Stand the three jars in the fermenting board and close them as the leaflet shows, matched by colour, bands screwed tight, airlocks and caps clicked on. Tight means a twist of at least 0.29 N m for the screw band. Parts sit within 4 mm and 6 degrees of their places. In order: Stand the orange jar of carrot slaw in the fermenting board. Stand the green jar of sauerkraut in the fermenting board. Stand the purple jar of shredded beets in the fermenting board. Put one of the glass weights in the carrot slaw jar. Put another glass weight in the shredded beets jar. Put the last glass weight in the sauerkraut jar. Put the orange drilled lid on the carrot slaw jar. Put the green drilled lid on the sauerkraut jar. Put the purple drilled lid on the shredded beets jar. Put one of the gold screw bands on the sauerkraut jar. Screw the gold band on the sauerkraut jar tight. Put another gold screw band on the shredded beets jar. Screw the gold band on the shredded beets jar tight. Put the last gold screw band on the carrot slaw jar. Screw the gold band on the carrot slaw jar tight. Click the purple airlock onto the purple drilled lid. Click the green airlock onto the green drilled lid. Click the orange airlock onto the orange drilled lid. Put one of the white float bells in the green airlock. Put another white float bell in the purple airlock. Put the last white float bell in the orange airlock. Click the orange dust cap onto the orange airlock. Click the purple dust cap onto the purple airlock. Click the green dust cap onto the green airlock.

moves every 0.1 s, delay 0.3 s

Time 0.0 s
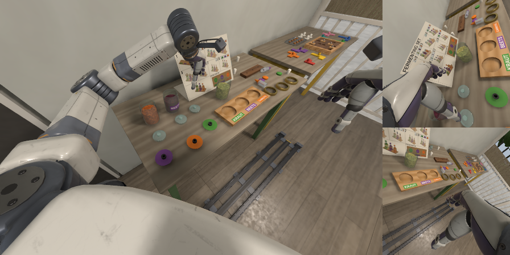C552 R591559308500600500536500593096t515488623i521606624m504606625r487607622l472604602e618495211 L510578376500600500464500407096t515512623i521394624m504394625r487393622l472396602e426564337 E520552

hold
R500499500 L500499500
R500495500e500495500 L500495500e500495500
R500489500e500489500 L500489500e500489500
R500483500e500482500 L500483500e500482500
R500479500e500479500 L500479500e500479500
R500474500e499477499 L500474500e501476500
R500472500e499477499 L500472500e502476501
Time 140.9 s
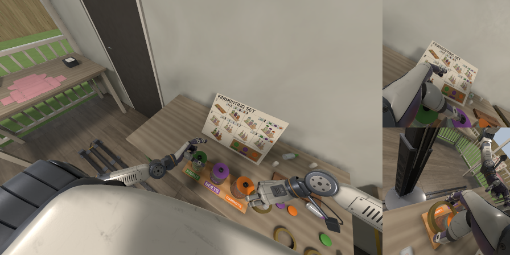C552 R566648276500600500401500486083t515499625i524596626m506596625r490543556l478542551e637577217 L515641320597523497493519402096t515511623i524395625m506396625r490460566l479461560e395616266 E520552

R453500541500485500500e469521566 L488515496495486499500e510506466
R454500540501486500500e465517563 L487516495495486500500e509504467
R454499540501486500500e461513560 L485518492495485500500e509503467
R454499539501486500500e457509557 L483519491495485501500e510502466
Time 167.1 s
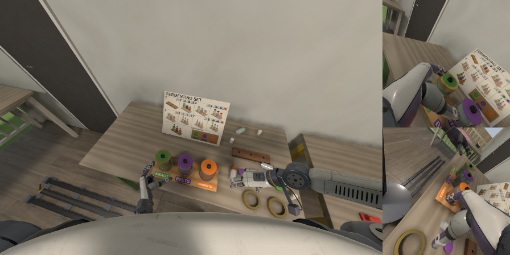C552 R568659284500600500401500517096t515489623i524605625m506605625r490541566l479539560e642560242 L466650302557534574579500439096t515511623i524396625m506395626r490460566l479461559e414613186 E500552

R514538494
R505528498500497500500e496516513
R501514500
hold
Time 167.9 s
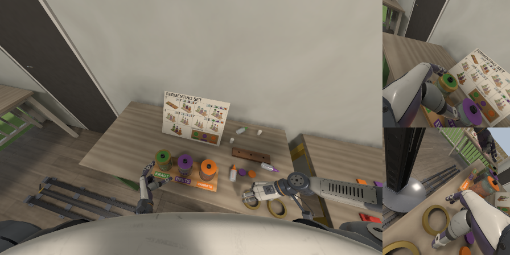C552 R581679278500600500400500497096t515489623i524605625m506605625r490541566l479538560e641567246 L466650302557534574579500439096t515511623i524396625m506395626r490460566l479461559e415613186 E500552

R497521501500501499500
R497526500
R498524500
R500516500
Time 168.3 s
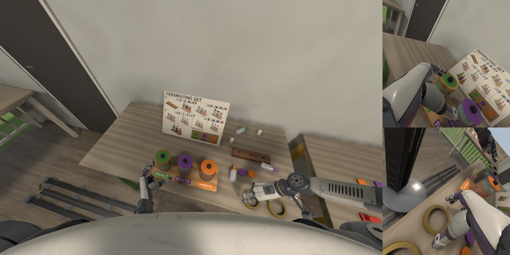C552 R581683278500600500400500498096t515489623i524605625m506605625r490541566l479539560e640570248 L466650302557534574579500439096t515511623i524396625m506395626r490460566l479461559e414613186 E500552

hold
hold
hold
Rt500510501i500489501m500489500
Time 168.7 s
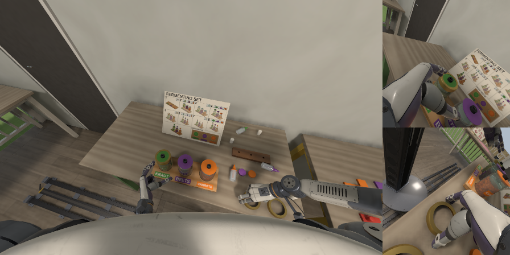C552 R580690278500600500400500498096t515489623i524605625m506605625r490541566l479539560e638575250 L466650302557534574579500439096t515511623i524396625m506395626r490460566l479461559e414613186 E500552

Rt500511501i500488501m500487500
Rt500511500i500489500m500488500
Rt500503501i499501500m500501500r500500499
Rt501510502i499500501m500501501r500500497l500501498
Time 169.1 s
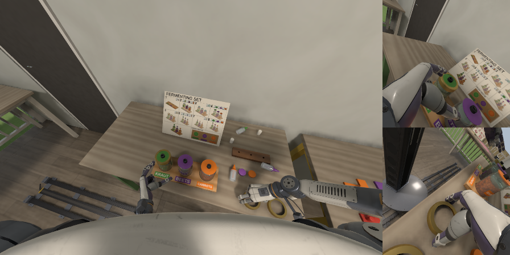C552 R580689278501600500400501498085t515496625i524596626m506597625r490541566l479538560e638575249 L466650302557534574579500439096t515511623i524396625m506395626r490460566l479461559e414613186 E500552

Rt501515503i499496502m500497501l501500497
Ri500493501r500500497l501501497
Rt500512501i500491501m500492500r500500497l501501497
Rr500500497
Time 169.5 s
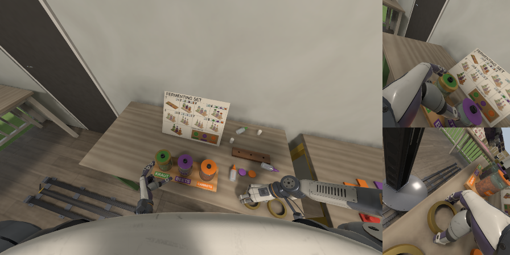C552 R580689278501600500400501498084t515499625i524598626m506598625r490541564l479539558e638575250 L466650302557534574579500439096t515511623i524396625m506395626r490460566l479461559e414613186 E500552

Rt499512500i499492501m500493500r500500497l500500498
R500496500i499493501r500500497l500500498 L502496500
R500487500 L505488499
R498474501500499500500t501513501r500501497l500501498 L512494498
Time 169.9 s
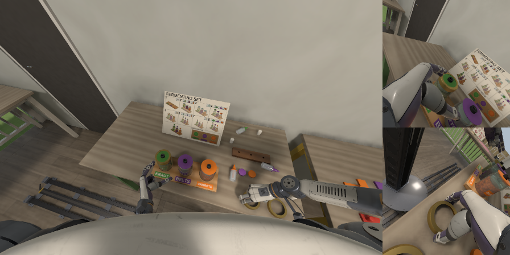C552 R580689278500600500400500498083t515499625i524596626m506597625r490541561l479540555e638575249 L466650302557534574579500439096t515511623i524396625m506395626r490460566l479461559e415613186 E500552

R493461504 L521517497
R485454508500497500500 L526542496
R474453513500495500500r500501498l500501499 L527554496
R465458517500494500500 L523556499
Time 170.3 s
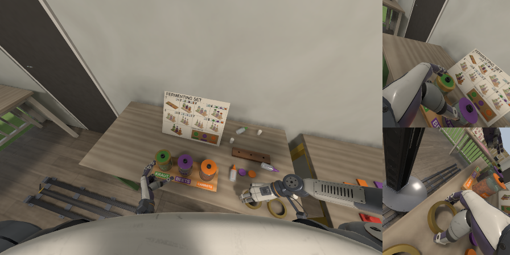C552 R579678279501600500400501497083t515499625i524596626m506597625r490541557l478541552e640569247 L472652302557534574579500439096t515511623i524396625m506395626r490460566l479461559e418614186 E500552

R458463520500493500500 L519555505
R454469521499492500500 L519543516
R451473523499491501500e489517536 L526525530
R450476524499491501500 L531508539
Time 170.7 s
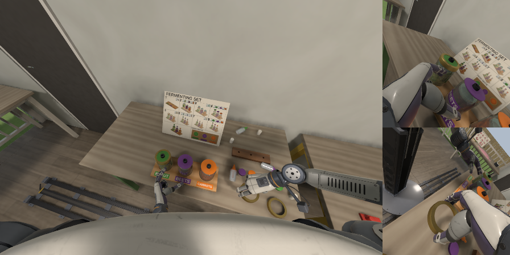C552 R565662285501600500401501488083t515499625i524596626m506597625r490542556l478542551e640566249 L481674302557534575579500439096t515511623i524396625m506395626r490460566l479461559e425623194 E500552

R450478525500491501500 L528501536
R449479524500492500500 L519500525
R448479523500492500500 L508500512
R448479523500491500500e467513551
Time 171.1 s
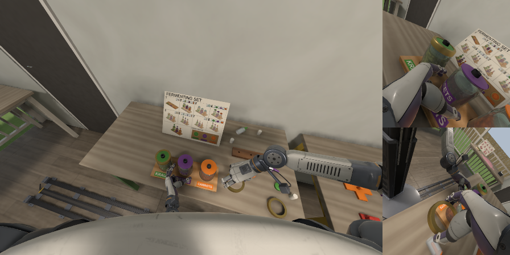C552 R545652295500600500403500476083t515499625i524596626m506597625r490542556l478542551e634574264 L492678315557534575579500439096t515511623i524396625m506395626r490460566l479461559e436630205 E500552

R448478523500491501500 Le498501501
R449480524500491500500
R449481524500491500500
R448486524501491500500
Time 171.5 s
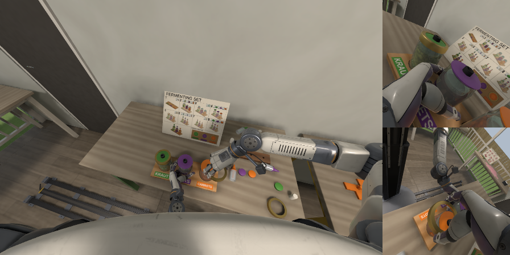C552 R527645303500600500406500466083t515499625i524596626m506597625r490542556l478542551e622579284 L493677317557534574579500439096t515511623i524396625m506395626r490460566l479461559e439631207 E500552

R447492524500491501500
R450504523500491501500
R459522519500493500500e453512521 L500500500
R473535512501496500500e465515510
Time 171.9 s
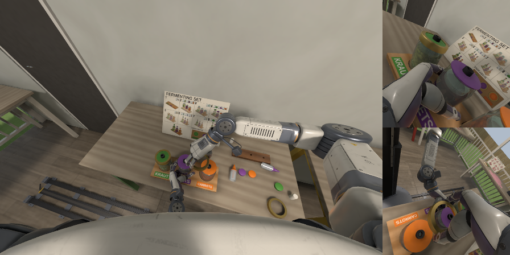C552 R507639313500600500411500454083t515499625i524596626m506597625r490542556l478542551e603582301 L493677317557534574579500439096t515511623i524396625m506395626r490460566l479461559e439631207 E500552

R487537506 L501500500
R497529501501490501500
R501515500501473500500
R501504500500457500500
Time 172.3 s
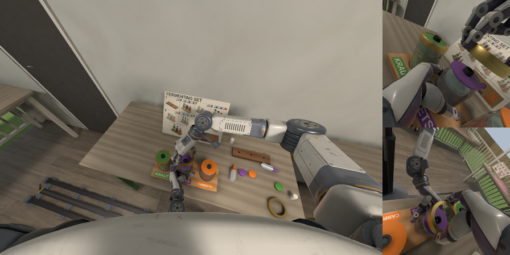C552 R495652319500600499415500448083t515499625i524596626m506597625r490542556l478542551e589588307 L493678317557534574579500439096t515511623i524396625m506395626r490460566l479461559e439631207 E500552

R499500501500450500500
R499500500500448500500e453490516
R499499500500448500500
R501499500500448499500
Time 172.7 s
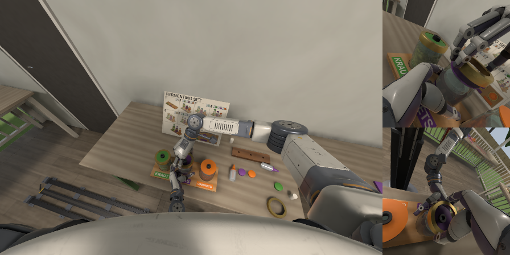C552 R495654319500600500448500414083t515499625i524596626m506597625r490542556l478542551e576590310 L493678317557534574579500439096t515511623i524396625m506395626r490460566l479461559e439631207 E500552

R501499499500448499500
R501499500501448499500e460487505
R500499500501448499500e466492502
R500499501500457499500
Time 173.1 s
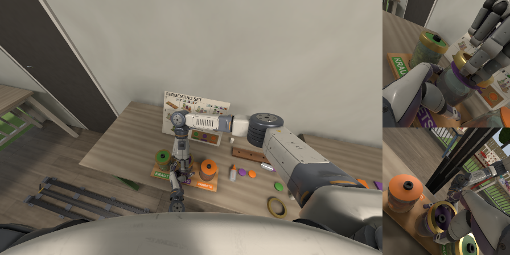C552 R494654319499600500525500403083t515499625i524596626m506597625r490542556l478542551e558585315 L493677317557534574579500439096t515511623i524396625m506395626r490460566l479461559e439631207 E500552

R500500499500476499500
Re496502498
hold
hold
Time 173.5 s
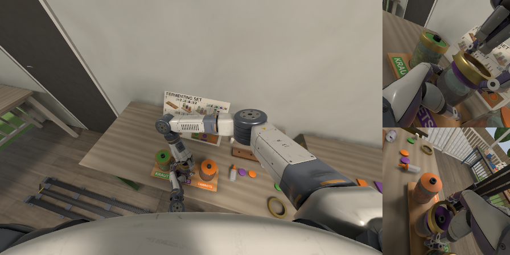C552 R495654319500600500566500425083t515499625i524596626m506597625r490542556l478542551e549583315 L493677317557534574579500439096t515511623i524396625m506395626r490460566l479461559e439631207 E500552

R500501501
hold
hold
L499500500
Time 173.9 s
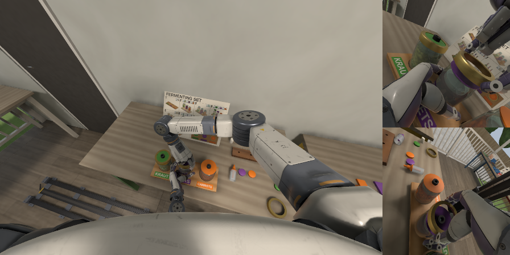C552 R495654319500600500567500426083t515499625i524596626m506597625r490542556l478542551e548584315 L493678317557534574579500439096t515511623i524396625m506395626r490460566l479461559e439631207 E500552

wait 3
R501503499502500504500
R501507498505500507500
R502508499
R501506500
